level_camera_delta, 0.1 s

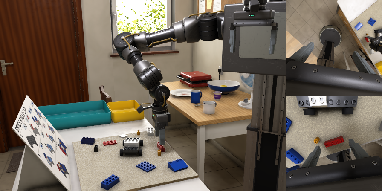R 59 496 1140, 0 100 0, -16 0 99, 80. L 347 95 905, 0 100 0, -82 0 57, 110. Base. Camera 560, -1 25 97, 100 3 0

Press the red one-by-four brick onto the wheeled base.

R508510501500488500500 L500500500 B500500500
